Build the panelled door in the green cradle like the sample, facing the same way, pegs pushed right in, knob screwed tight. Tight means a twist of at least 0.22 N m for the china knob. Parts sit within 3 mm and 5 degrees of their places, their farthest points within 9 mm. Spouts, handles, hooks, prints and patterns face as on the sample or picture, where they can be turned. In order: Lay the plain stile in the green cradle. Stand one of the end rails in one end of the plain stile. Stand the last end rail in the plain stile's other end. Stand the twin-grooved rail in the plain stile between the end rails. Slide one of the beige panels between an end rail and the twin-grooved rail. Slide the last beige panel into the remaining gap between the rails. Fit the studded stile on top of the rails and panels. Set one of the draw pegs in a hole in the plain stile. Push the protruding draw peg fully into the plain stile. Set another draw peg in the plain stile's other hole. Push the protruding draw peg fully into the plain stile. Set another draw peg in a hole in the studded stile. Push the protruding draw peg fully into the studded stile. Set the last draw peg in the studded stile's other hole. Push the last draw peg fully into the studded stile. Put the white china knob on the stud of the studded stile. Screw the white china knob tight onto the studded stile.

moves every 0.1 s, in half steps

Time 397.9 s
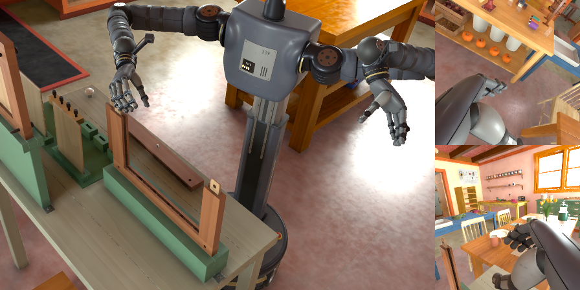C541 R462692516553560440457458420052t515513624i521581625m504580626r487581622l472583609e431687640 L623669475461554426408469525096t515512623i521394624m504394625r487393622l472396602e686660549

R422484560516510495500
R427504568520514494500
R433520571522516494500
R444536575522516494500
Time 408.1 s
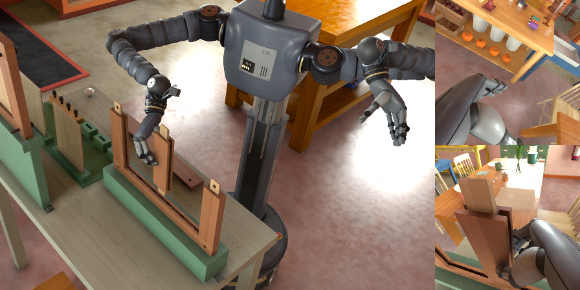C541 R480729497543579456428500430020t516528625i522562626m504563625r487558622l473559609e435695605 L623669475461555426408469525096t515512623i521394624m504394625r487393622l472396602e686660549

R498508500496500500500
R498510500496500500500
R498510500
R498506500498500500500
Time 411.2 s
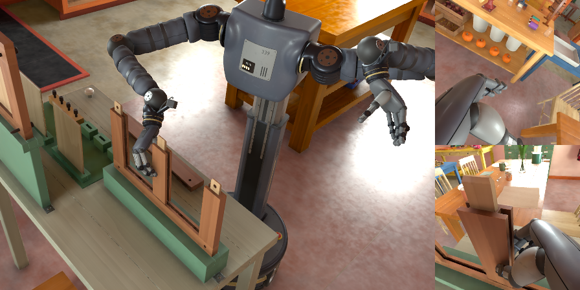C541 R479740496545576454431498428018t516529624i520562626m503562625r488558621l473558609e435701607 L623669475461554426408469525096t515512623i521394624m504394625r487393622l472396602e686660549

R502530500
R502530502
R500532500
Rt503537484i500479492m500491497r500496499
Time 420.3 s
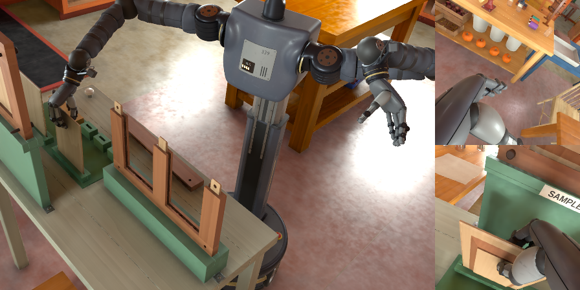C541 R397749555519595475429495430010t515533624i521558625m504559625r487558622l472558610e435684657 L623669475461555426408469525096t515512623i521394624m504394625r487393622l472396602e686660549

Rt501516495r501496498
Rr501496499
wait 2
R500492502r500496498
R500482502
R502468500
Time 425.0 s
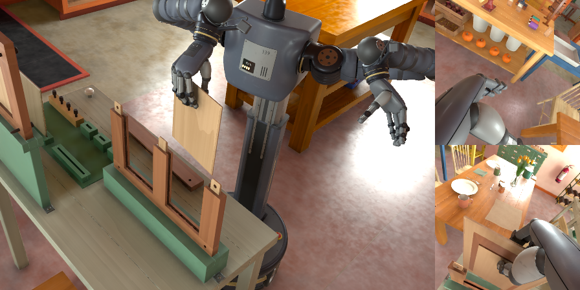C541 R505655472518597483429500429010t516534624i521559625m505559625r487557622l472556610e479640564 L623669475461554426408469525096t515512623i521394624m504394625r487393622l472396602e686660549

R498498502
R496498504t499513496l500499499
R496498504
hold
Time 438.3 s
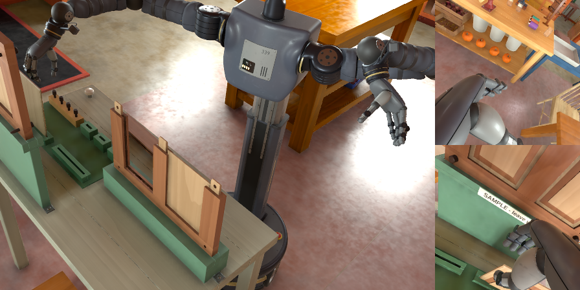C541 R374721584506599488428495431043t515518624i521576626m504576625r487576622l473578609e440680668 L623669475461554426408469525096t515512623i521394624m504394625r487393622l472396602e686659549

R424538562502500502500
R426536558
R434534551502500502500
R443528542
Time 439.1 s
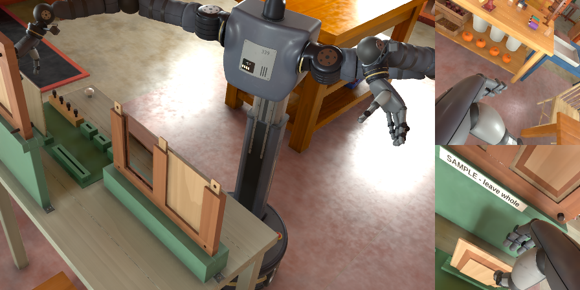C541 R352732601504599489428495430043t515518624i521576626m504576625r487576622l473578609e436681661 L623669475461554426408469525096t515512623i521394624m504394625r487393622l472396602e686659549

hold
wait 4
R502502498
hold
hold
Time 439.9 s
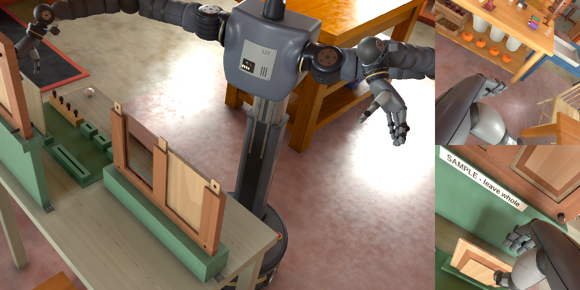C541 R352732601504599489428495431043t515518624i521576626m504576625r487576622l473578609e436681661 L623669475461554426408469525096t515512623i521394624m504394625r487393622l472396602e686659549

hold
R500510502t500506500i500494500m500495500r500495500l500494500
R498522502
R498540502502498500500t500506500i500494500m500495500r500495500l500494500
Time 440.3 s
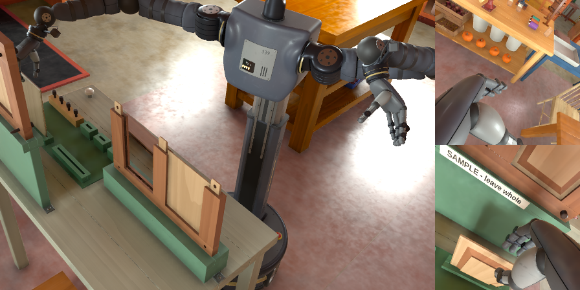C541 R352735601504599489428495430033t515523624i521571626m504571625r487572622l473573609e436681661 L623669475461554426408469525096t515512623i521394624m504394625r487393622l472396602e686659549

R500552500t500505500i500495500m500495500r500495500l500495500
R500556500500500500500t500502500i500498500m500499500l500497500
R500550500t501508499i500495499m500498500
R500538500t500502499i500498499
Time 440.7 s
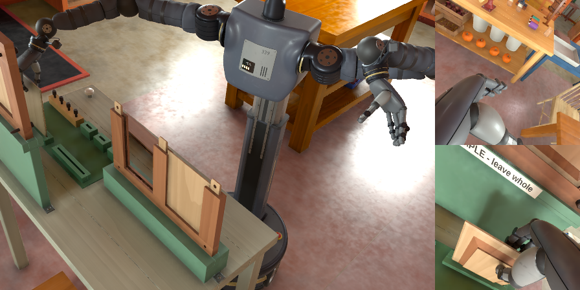C541 R352747601504599489429496430023t515529624i521565625m504568625r487568622l473569609e435683659 L623669475461554426408469525096t515512623i521394624m504394625r487393622l472396602e686659549

R500524502t500507498i500496499m500497499
Rt500497500i500502500m500499500
R500502500t500497501i500502501
hold
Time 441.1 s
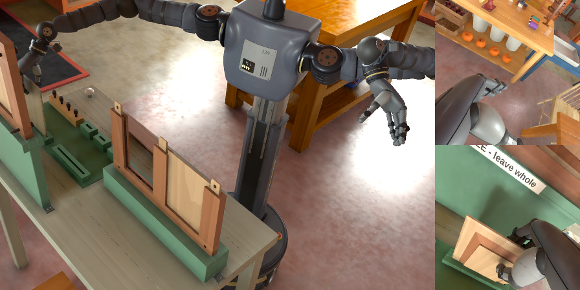C541 R352749602504599489429495430023t515529624i521566625m504567625r487567622l473570609e435684658 L623669475461554426408469525096t515512623i521394624m504394625r487393622l472396602e686659549

hold
Rt500503500i500496500m500496500r500496500l500496500
Rt500505500i500494500m500495500r500495500l500495500
Ri500494500m500495500r500495500l500495500
Rt500504500i500494500m500495500r500495500l500495500
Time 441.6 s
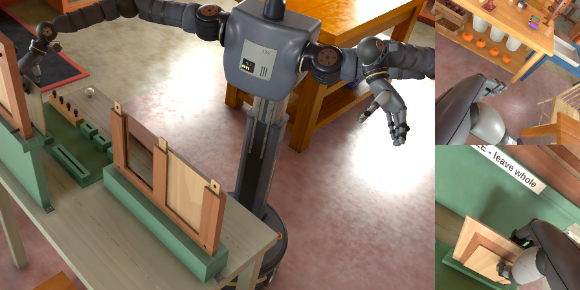C541 R352749602504599489429495430015t515532624i521561626m504562625r487562622l473564609e435684658 L623669475461554426408469525096t515512623i521394624m504394625r487393622l472396602e686659549

Rt500504500i500494500m500495500r500495500l500495500
Rt500504500i500499499m500495500r500495500l500495500
Rt500503499i500496498m500499499r500493500l500494500
Rt501509497i499494498m500499499r500498499
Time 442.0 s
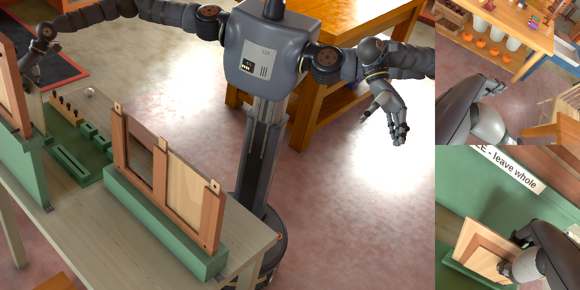C541 R352749601504599489429495430012t515532625i521559625m504559626r487558623l472559609e435684658 L623669475461555426408469525096t515512623i521394624m504394625r487393622l472396602e686659549

Rt501514495i499491498m500498498r501496499l500498500
Rt501516495m500497499r501496498
Ri500491497m500496499r501497499
Rr500496498
hold
Rr500497499
hold
R502498502
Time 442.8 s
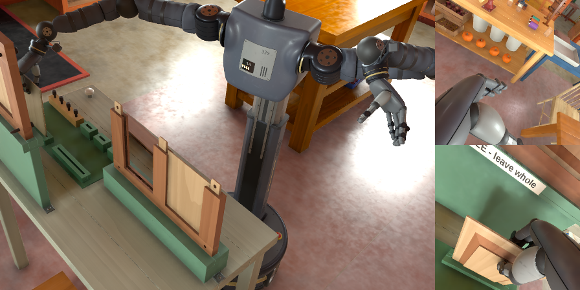C541 R352749601504599489429495430010t515533624i521558626m504558625r487558622l472558609e435684658 L623669475461555426408469525096t515512623i521394624m504394625r487393622l472396602e686659549

R502492500
R502484500
R504470500
R506458496
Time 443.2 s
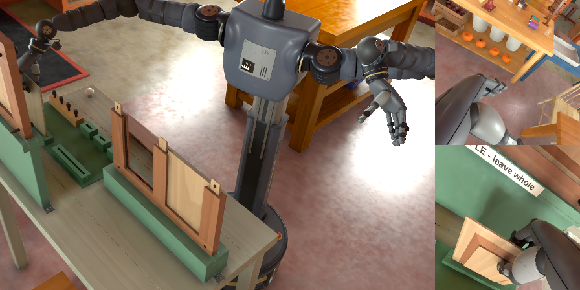C541 R352747601504599490429496430010t515533624i521558626m504558625r487558622l472558609e435683659 L623669475461555426408469525096t515512623i521394624m504394625r487393622l472396602e686659549

R513450485
R522448470
R533448453502500498500
R544448443
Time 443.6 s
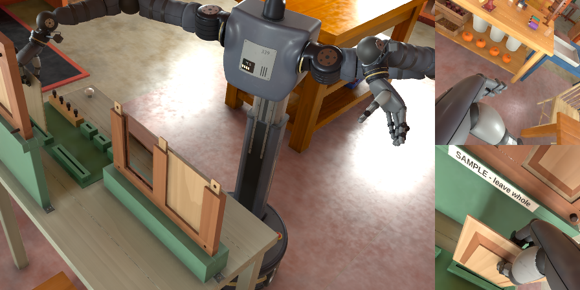C541 R356736596505599490429496430010t516533624i521558626m504558625r487557622l472557609e436681662 L623669475461554426408469525096t515512623i521394624m504394625r487393622l472396602e686659549

R553446432
R557444427502500498500
R558444425
R558444425502498498500
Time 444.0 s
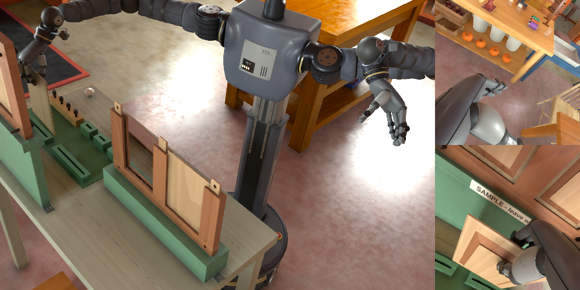C541 R368724581506599491429498430010t516533624i521558626m504558625r487557622l472557609e436680661 L623669475461554426408469525096t515512623i521394624m504394625r487393622l472396602e686659549

R559446427
R559444427
R561444429502500496500e489484467 Le500500500
R563442431
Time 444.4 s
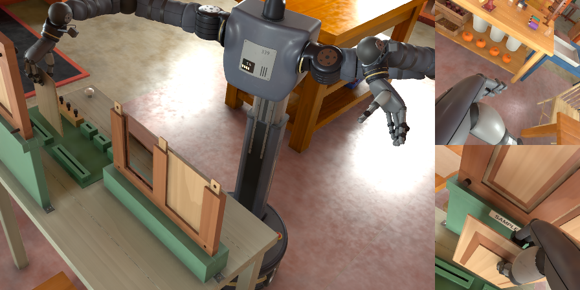C541 R379714567506599492429499430010t516533624i521558626m504558625r487557622l472557609e434678655 L623669475461555426408469525096t515512623i521394624m504394625r487393622l472396602e686659549

R563442431502498498500
R563444433502498498500
R563442433
R563440435502500498500
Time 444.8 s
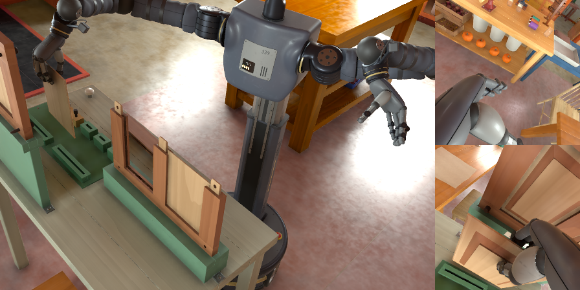C541 R394701551508599493429501429010t516533624i521558626m504558625r487557622l472557609e432675645 L623669475461555426408469525096t515512623i521394624m504394625r487393622l472396602e686659549

R565442437e494470442
R565440437502498498500m500498499r501497499l500499500
R568440439
R570440441
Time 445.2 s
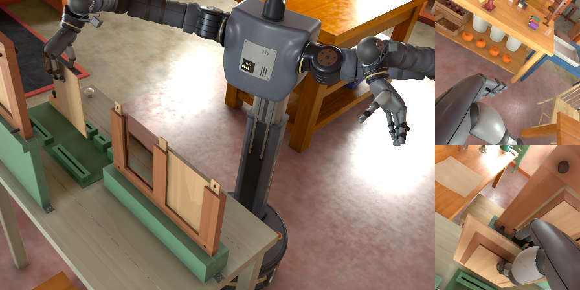C541 R406690539510599495430503429010t516533624i521558626m504558625r487557622l472556609e431669633 L623669475461554426408469525096t515512623i521394624m504394625r487393622l472396602e686660549

R570440445502500498500
R570440447
R574438450e514458443
R577438454e518454442
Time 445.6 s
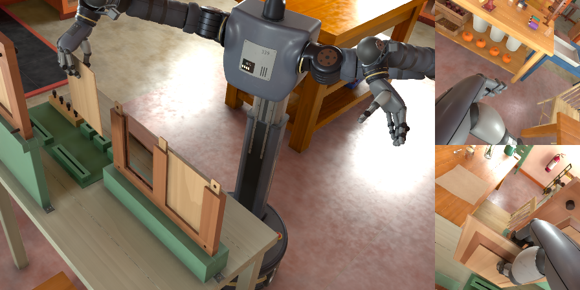C541 R421678527511599496430504429010t516533624i521558626m504558625r488557622l472556609e432661619 L623669475461555426408469525096t515512623i521394624m504394625r487393622l472396602e686659549

R579438458502500502500e522456444
R581440460e526458444
R583442464500500502500e530456446
R586444467500500504500e532456449
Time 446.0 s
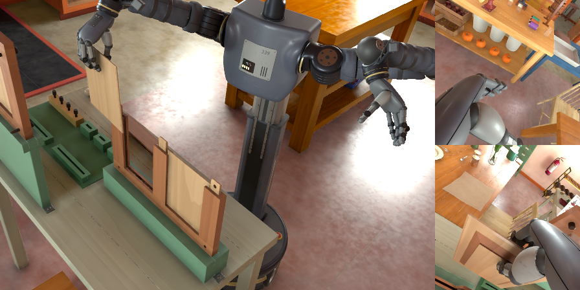C541 R438665518510599497430504429010t516533624i521558626m504558625r488557622l472556609e438652608 L623669475461554426408469525096t515512623i521394624m504394625r487393622l472396602e686660549

R590446473500500504500e536454449
R593450479500500504500e537458455
R585462483500502506500e535464461
R571476489e530472470
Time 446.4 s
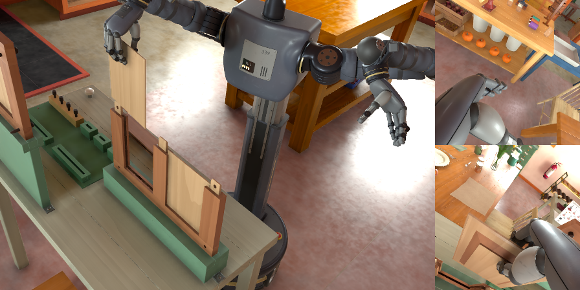C541 R456655513506600497430502429010t516533624i521558626m504558625r488557622l472556609e445643598 L623669475461555426408469525096t515512623i521394624m504394625r487393622l472396602e686659549

R552492492500500504500
R532504496500500502500
R514510499
R504512500
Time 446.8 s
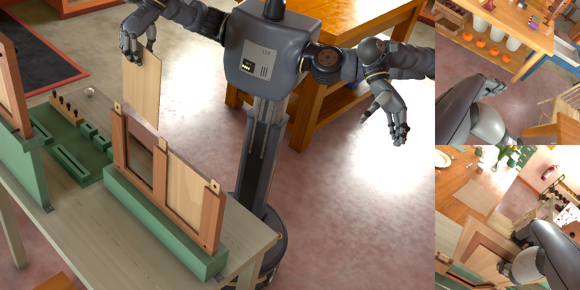C541 R466653511503600497429500430010t516533624i521558626m504558625r488557622l472556609e448641595 L623669475461554426408469525096t515512623i521394624m504394625r487393622l472396602e686659549

hold
hold
hold
R500504504498494500500t499516495l500499500
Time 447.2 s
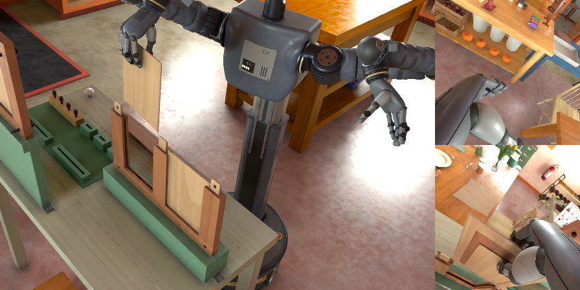C541 R466655511504600497429500430010t516533624i521558626m504558625r488557622l472556609e448642595 L623669475461555426408469525096t515512623i521394624m504394625r487393622l472396602e686659549

R498512504496490502500
R496520504496492502500
R498522504498494500500
R500524502
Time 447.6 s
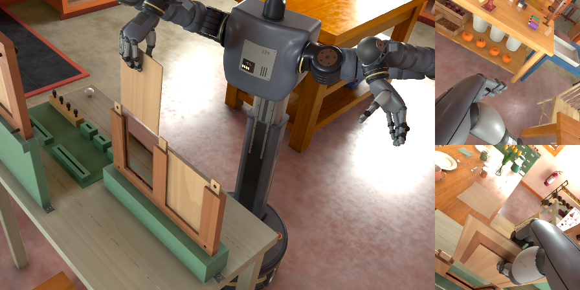C541 R466659512503600495433498426010t516533624i521558626m504558625r488557622l472556609e445645597 L623669475461555426408469525096t515512623i521394624m504394625r487393622l472396602e686659549

R500524500
R502524500
R500522500
R500516502
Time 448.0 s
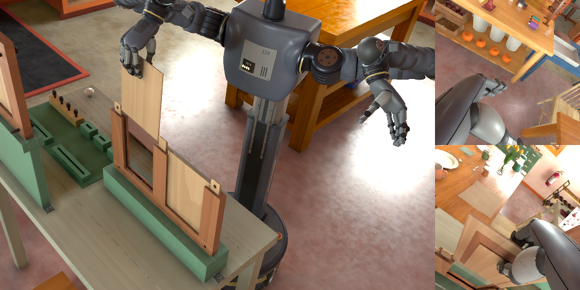C541 R466664511503600495434498425010t516533624i521558626m504558625r488557622l472556609e443647598 L623669475461555426408469525096t515512623i521394624m504394625r487393622l472396602e686659549

R498510502
hold
hold
hold
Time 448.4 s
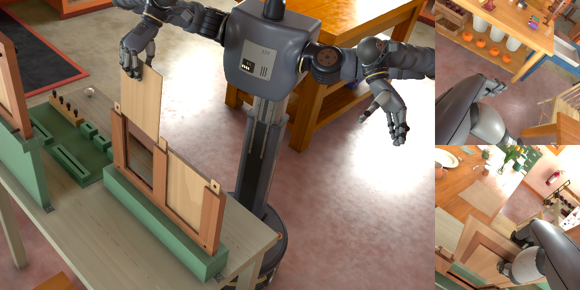C541 R466666512503600495434498425010t516533624i521558626m504558625r488557622l472556609e443648598 L623669475461555426408469525096t515512623i521394624m504394625r487393622l472396602e686659549

Rl501499500
hold
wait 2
R502500502
R502504502
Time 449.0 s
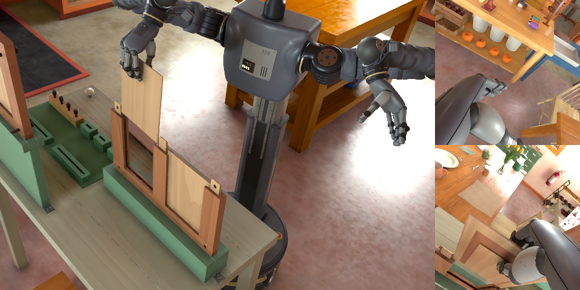C541 R466666512503600495434498425010t516533624i521558626m504558625r488557622l473555610e443648598 L623669475461555426408469525096t515512623i521394624m504394625r487393622l472396602e686659549

R500508502502500500500
R500508500
R500506500
R500504500
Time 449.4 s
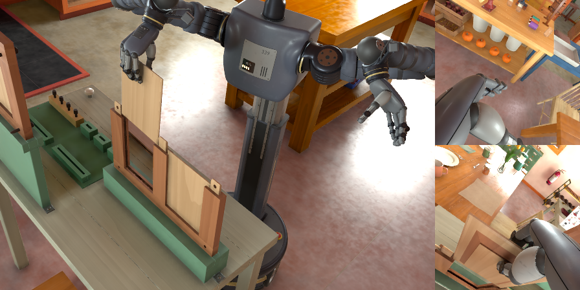C541 R466668512503600496434499425010t516533624i521558626m504558625r488557622l473555610e442649598 L623669475461555426408469525096t515512623i521394624m504394625r487393622l472396602e686659549

R500502502
hold
hold
R500498500
hold
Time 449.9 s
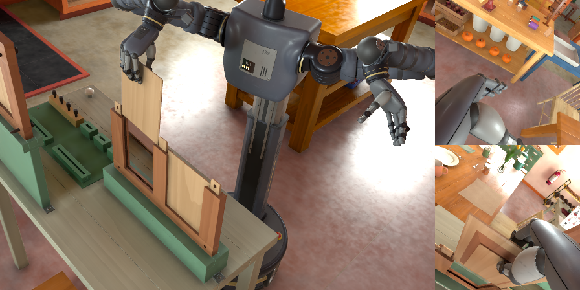C541 R466668512503600496434499425010t516533624i521558626m504558625r488557622l473555610e442649598 L623669475461554426408469525096t515512623i521394624m504394625r487393622l472396602e686659549

R502500498
R502502498498500498500
R500502500
R496502504498498496500
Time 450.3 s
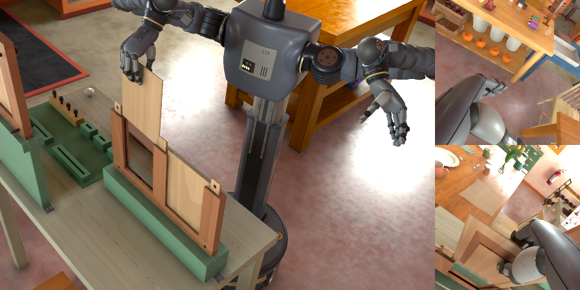C541 R466668511504600495434499425010t516533624i521558626m504558625r488557622l473555610e442650598 L623669475461555426408469525096t515512623i521394624m504394625r487393622l472396602e686659549

R496504506496498496500e493502515
R494504506496500496500
Ri499492497l499499499
R498500502
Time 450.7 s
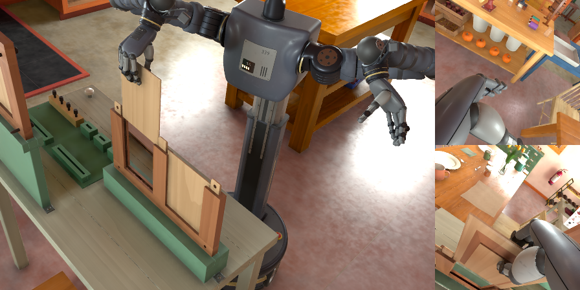C541 R465669512506600493434499425010t516534624i521558626m504558625r488557622l472555609e441650600 L623669475461554426408469525096t515512623i521394624m504394625r487393622l472396602e686660549

R500500502
hold
hold
hold
R498502502498500498500
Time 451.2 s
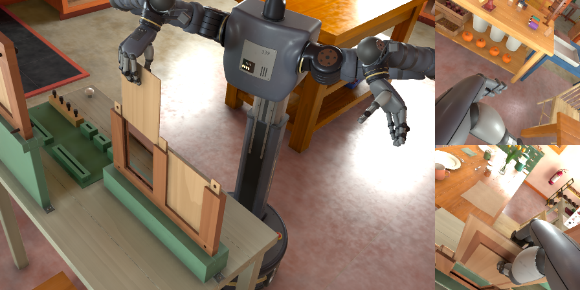C541 R465669512507600493434499425010t516534624i521559626m504558625r488557622l472555609e441651601 L623669475461555426408469525096t515512623i521394624m504394625r487393622l472396602e686660549

R498504504
R496504504498498498500
R498502504t498515495l501500500
hold
